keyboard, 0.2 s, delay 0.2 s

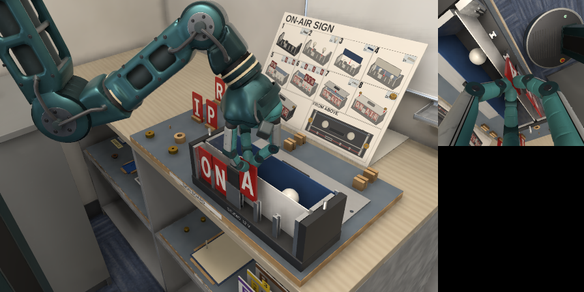R 31 384 505, -2 100 0, -93 -2 36, 0, tips 0 -6 151, 10 6 152, -5 3 152. Base. Camera 555, -3 57 82, 100 6 0

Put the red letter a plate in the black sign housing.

> f15 z20
